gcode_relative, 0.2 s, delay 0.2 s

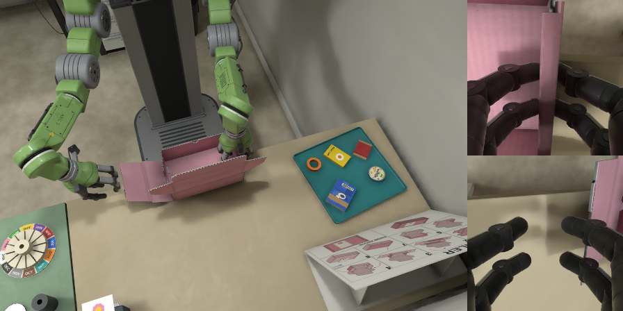R 524 -275 859, -2 37 -93, -3 93 37, 28, tips 19 -22 146, 18 22 146, -18 21 146, -18 -22 147. L 514 118 809, 1 0 -100, -3 100 0, 3, tips 19 10 144, 18 -9 143, -18 -9 143, -18 10 144. Base. Camera 1039 -63 1826, -46 15 -88, 30 95 1

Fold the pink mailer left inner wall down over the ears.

T1 G91 G1 X-0.2 Y0.4 Z0.2 A0.0 B0.0 C0.0 S27.9
T2 G91 G1 X-0.1 Y0.3 Z0.0 A0.0 B0.0 C0.0 S0.0
T2 M100 (thumb) 0.0 -1.1 -1.2
